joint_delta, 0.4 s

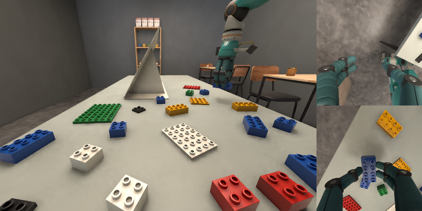R joints -12 131 19 86 126 -64 -100, 501 -479 71, 0 -1 -100, -28 96 0, 27, tips 0 -23 145, 12 21 147, -12 21 147. L joints 136 125 -83 132 -66 100 -52, 331 391 195, 0 0 -100, 0 -100 0, 60, tips 0 39 145, 12 -38 147, -12 -38 147. Torso joints 310. Base. Camera 172 -39 151, 85 -39 -35, -42 -91 0

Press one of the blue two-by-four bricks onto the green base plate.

R489504504492507502493485t500509497i500493498m500493498 L500494500499500500505500t500500500i500499500m500499500 B472528476
